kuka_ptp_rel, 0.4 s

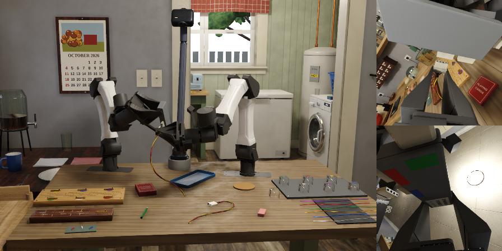R joints 35 -25 157 -72 68 48, 284 -30 307, 45 77 46, -83 17 53, 45. L joints 28 3 128 -25 31 106, 321 -26 230, 4 -99 -14, -50 10 -86, 22. Camera 1764 222 537, -98 -10 -19, -10 99 0

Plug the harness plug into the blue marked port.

R: PTP_REL {A1 -0.63, A2 0.00, A3 0.00, A4 0.00, A5 0.00, A6 0.09}
R: GRIP(34.7)
L: PTP_REL {A1 0.12, A2 0.00, A3 0.00, A4 -0.21, A5 -1.04, A6 0.17}
L: GRIP(12.5)
